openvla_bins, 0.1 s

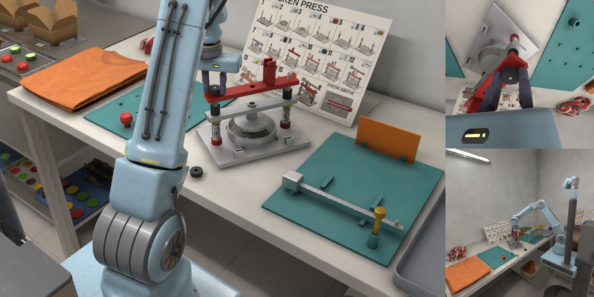R -33 -147 1136, 2 80 60, -97 -12 20, 29. Base. Camera 1580, -2 -81 -59

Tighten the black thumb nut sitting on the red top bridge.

129 127 130 129 162 154 3 128 128 128
